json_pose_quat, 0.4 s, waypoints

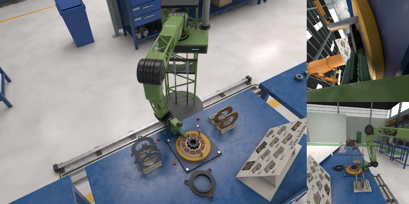R 804 135 52, 66 75 -10, -6 -7 -100, 5. Base. Camera 1537 178 1212, -65 -20 -74, -18 98 -10
{"arm": {"position": [0.804, 0.135, 0.052], "rotation": [0.629, -0.693, 0.260, -0.238], "gripper": 0.005}, "base": [0.000, 0.000, 0.000]}

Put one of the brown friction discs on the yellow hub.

{"arm": {"position": [0.804, 0.134, 0.052], "gripper": 0.020}}
